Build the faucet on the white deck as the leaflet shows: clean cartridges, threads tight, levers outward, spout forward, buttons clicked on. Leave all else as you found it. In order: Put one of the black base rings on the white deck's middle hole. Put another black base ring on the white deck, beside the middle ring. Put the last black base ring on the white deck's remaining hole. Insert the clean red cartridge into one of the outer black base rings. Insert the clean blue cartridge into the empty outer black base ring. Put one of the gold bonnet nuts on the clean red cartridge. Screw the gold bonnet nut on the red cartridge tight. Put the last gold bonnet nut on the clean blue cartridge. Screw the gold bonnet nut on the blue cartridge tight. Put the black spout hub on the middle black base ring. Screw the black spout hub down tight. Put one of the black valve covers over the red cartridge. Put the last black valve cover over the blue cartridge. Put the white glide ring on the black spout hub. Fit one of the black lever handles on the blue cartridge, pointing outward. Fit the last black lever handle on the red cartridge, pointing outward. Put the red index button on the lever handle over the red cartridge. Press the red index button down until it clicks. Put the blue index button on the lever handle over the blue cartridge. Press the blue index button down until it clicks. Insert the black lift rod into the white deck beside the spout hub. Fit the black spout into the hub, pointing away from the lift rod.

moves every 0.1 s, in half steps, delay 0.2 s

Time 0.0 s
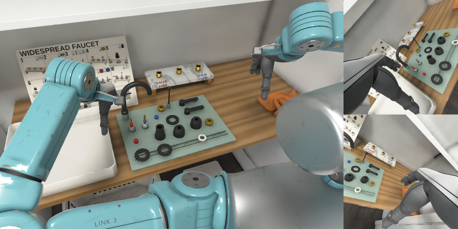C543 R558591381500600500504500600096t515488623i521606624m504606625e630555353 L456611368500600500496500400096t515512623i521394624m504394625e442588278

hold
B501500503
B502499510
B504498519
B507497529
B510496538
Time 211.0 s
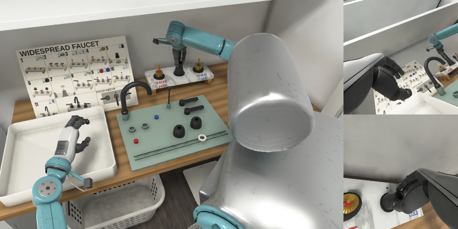C543 R509645495500600500533500594029t516525624i521568625m504569626e570612452 L431639378516551584508584447040t515481624i521425625m504426625e453652263

R503498497500394500500
R503498497500390500500m500502499
R501500499499390501500
R501500499499392501500e538494496
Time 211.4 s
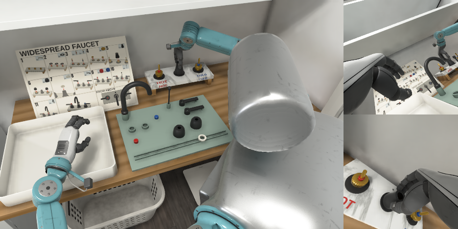C543 R509646495501600500473500596036t515522624i522572625m504573626e585613453 L431638378516551584508584447040t515481624i521425625m504426625e453652263

R503498500500394503500
R501496501500396503500
R503500503499396501500
R501500501500398500500
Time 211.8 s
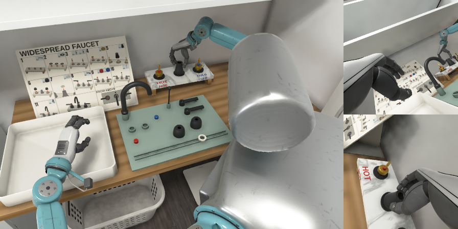C543 R509646494501600500413501549038t515521624i522573625m504574625e593613452 L431638378516551584508584447040t515481624i521425625m504426625e453652263

R500500500501408501500
R500500500501420501500
R501500501500444500500
R501500499501474499500
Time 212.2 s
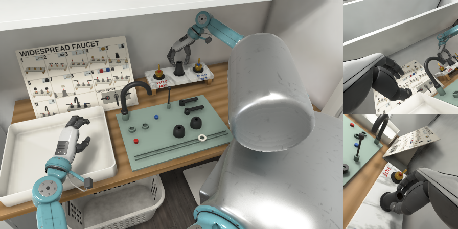C543 R510646494500600500402500480038t515521624i522573625m504574625e580613453 L431639378516552584508584447040t515481624i521425625m504426625e453652263

R503500500501494499500
hold
hold
Rt500501500
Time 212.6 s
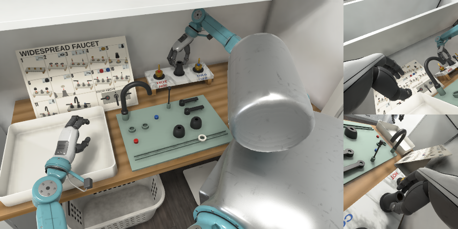C543 R510645494500600500410500456038t515521624i522573625m504574625e570610452 L431639377516552584508584447040t515481624i521425625m504426625e453652263

Rt500505500i500495500m501496500
hold
Rt500505500i500495500m500496500
Rt500504500i500495500m500496500
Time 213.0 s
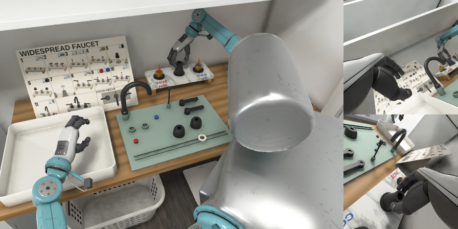C543 R510646494500600500410500456035t515522624i521572625m504573625e569610452 L431639378516551584508584447040t515481624i521425625m504426625e453652263

Rt500499500i500499500m500496500
Rt500501500i499499500m500501500
Rt501510498i499494498m500498499
Rt502518495i499489497m500496498
Rt502519494i500487496m500494498
Rm500494498
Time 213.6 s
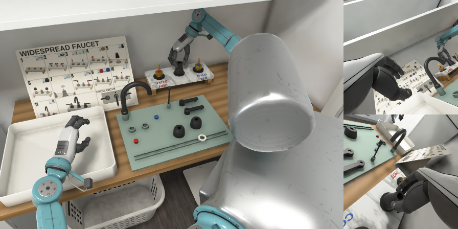C543 R510645494500600500410500456027t515526624i521567625m504569625e569610452 L431639378516551584508584447040t515481624i521425625m504426625e453652263

R499500501500512500500t501518495i499487496
R499500501500530500500m500494498
R499500501500556500500t502519494i499487496
R497500500500582500500t502521493i499485495m501493498e602510502
R497500500500598500500
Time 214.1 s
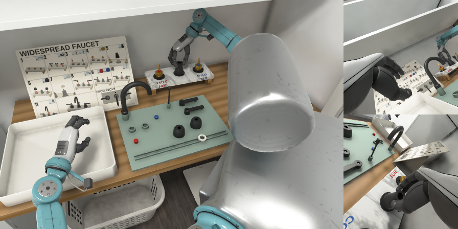C543 R510646494500600500406500465025t515527624i521566625m504568625e574612452 L431639377516551584508584447040t515481624i521425625m504426625e453652263

R497500500501602501500i499485496
R497500500501604501500
R497500500500604503500
R499500501499606501500
